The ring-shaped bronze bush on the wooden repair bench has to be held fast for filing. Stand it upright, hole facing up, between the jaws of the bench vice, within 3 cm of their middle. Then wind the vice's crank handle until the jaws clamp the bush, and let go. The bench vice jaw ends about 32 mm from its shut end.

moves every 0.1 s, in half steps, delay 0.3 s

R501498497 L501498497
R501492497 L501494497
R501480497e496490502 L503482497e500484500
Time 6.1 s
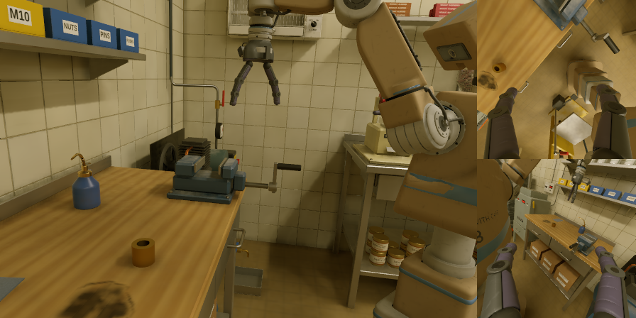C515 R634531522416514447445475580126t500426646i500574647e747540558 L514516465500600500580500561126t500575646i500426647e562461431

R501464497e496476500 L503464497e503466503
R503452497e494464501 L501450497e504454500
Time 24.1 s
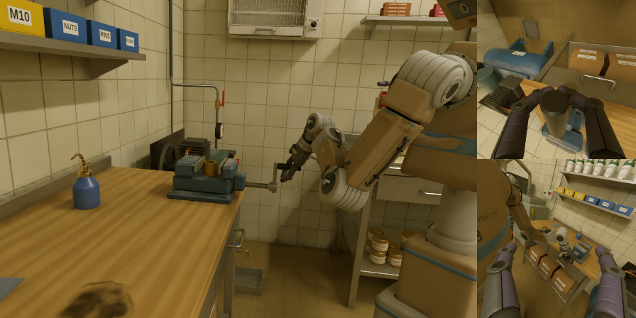C515 R634506522416514447445475580126t500426646i500574647e745519558 L544584516464585539488537408002t500509646i500490647e568563432

Lt500495498i500507497
L502498504
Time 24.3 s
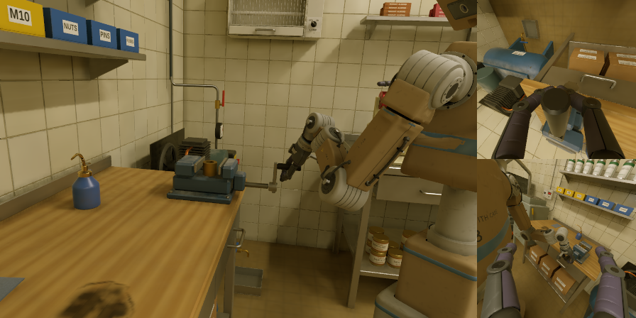C515 R634506522416514447445475580126t500426646i500574647e745519558 L543584517464585539488537408000t500506646i500492647e568563433

L502494521
L506498539
L508506558
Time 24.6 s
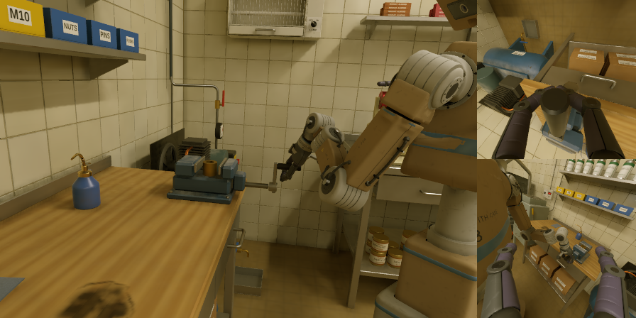C515 R634506522416514447445475580126t500426646i500574647e745519558 L543584516464585539488537408000t500506646i500493647e568563432

L509526570t500496498i500505498
L511554576
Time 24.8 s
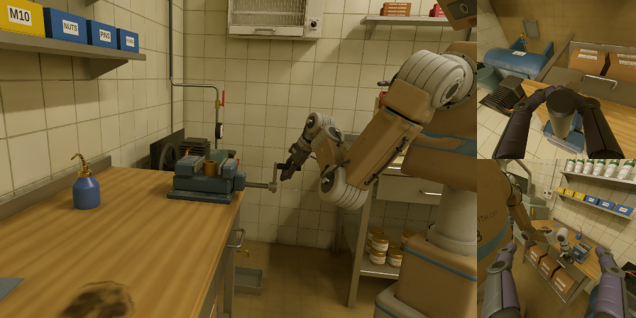C515 R634506522416514447445475580126t500426646i500574647e745519558 L544584519464585539488537408000t500505646i500493647e568563434

L510574563t500497498
L507586543
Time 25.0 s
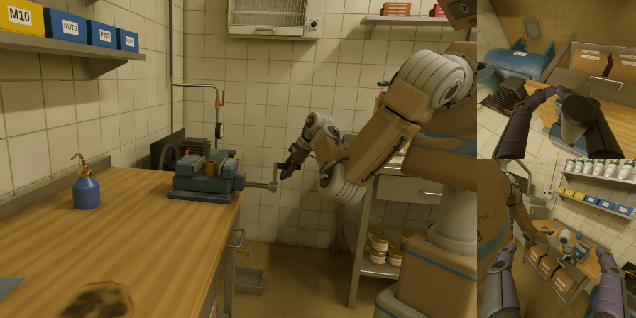C515 R634506522416514447445475580126t500426646i500574647e745519558 L544584524464585539488537408000t500505646i500493647e568561439

L503590518
L499594494
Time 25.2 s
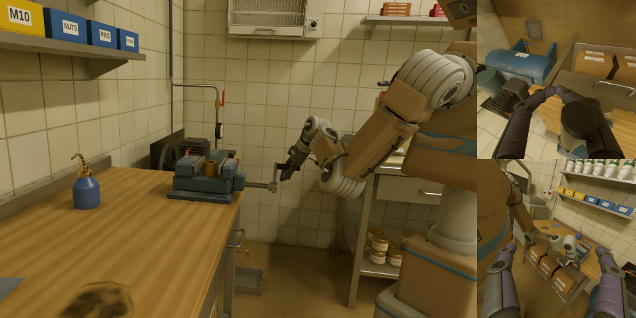C515 R634506522416514447445475580126t500426646i500574647e745519558 L545590533464585539488537408000t500505646i500493647e570559445

L495592467i500504498
L492582442
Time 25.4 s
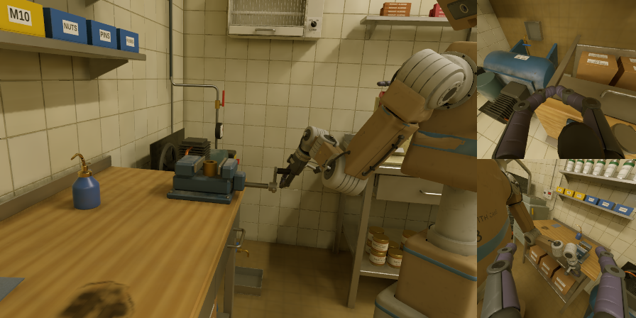C515 R634506522416514447445475580126t500426646i500574647e745519558 L546600538464585539487537408000t500506646i500493647e573559448

L488566422
L486548408
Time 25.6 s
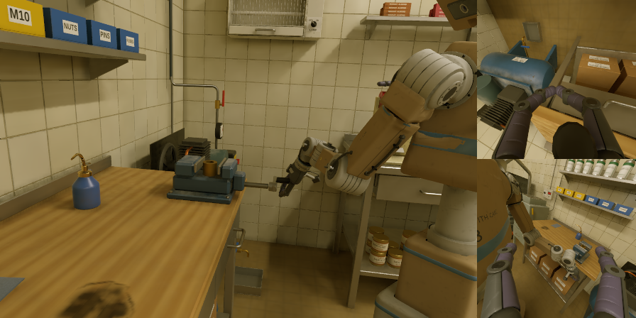C515 R634506523416514447446475580126t500426646i500574647e745519558 L547610539464585539488537408000t500506646i500493647e575559448

L485522400
L486498391
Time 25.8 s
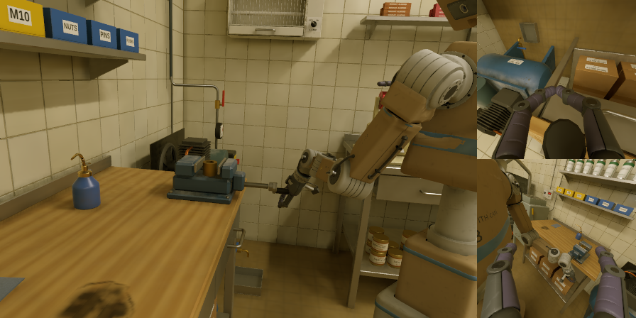C515 R634506522416514447445475580126t500426646i500574647e745519558 L546618534465585539488537408000t500506646i500493647e576562444

L486474391t500498499
L486452397
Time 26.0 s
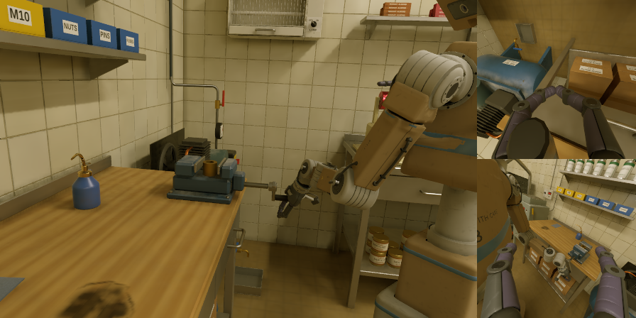C515 R634506522416514447445475580126t500426646i500574647e745519558 L545624525465585539488537408000t500506646i500492647e576565435

L487432410
L489416429
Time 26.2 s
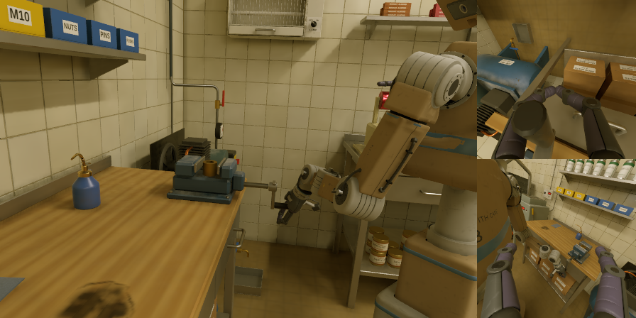C515 R634506523416514447445475580126t500426646i500574647e745519558 L543624515464585539488537408000t500505646i500492647e575568425

L492404451
L497398473t500498499
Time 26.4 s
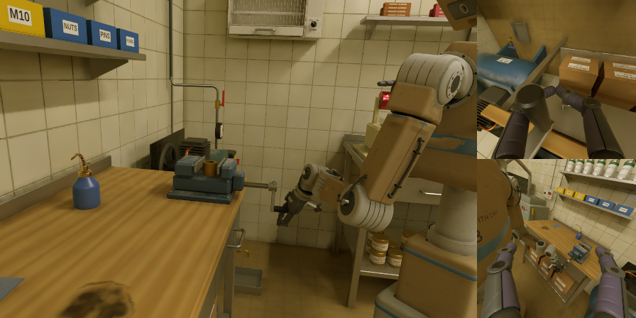C515 R634506522416514447445475580126t500426646i500574647e745519558 L542620504465585539488537408000t500505646i500491647e575569414

L499398498t500496499i500509497
L503404523
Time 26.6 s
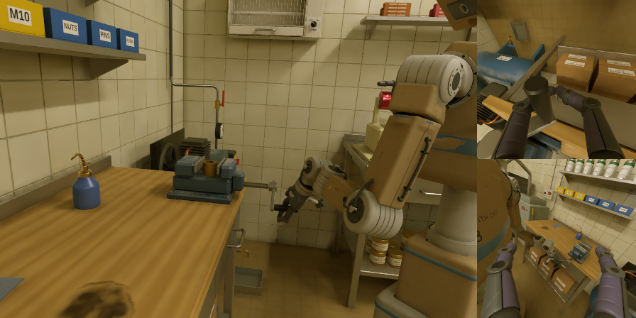C515 R634506522416514447445475580126t500426646i500574647e745519558 L541611497465585539487537408000t500505646i500491647e577569408

L506414550t500494497i500506497
L510428574i500505498
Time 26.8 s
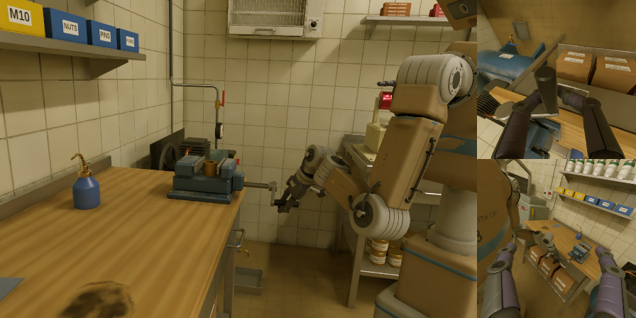C515 R634506522416514447445475580126t500426646i500574647e745519558 L540601494465585539487537408000t500505645i500490647e580570408

L512452593t500492497
L513472601
